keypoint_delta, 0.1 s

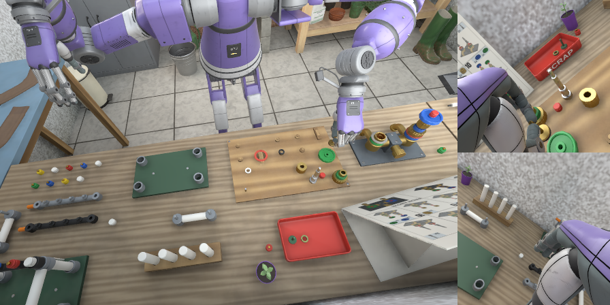R -424 347 442, 1 100 0, 14 0 -99, 96, tips 15 -12 123, 21 106 124, 4 106 125, -13 107 122. L 269 570 375, -1 100 -7, 5 7 100, 0, tips 17 -36 106, 19 -53 108, 7 -44 66, -10 -42 59. Base. Camera 663, -8 85 52, 100 9 0

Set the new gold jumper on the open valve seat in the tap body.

R500500500500500500500500500 L553488507501500499501500499t501496498i501503498m500500500r500500500 B500500500
